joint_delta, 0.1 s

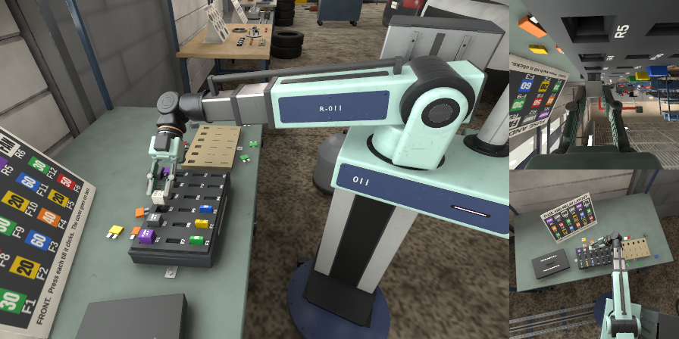R joints 79 80 63 63 55 -94 75, 334 -495 109, 77 31 -55, -38 92 -1, 27. Torso joints 709. Base. Camera 646 -88 537, -71 -35 -62, -44 90 0

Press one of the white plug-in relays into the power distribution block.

R499494501501504500499490 B500500500
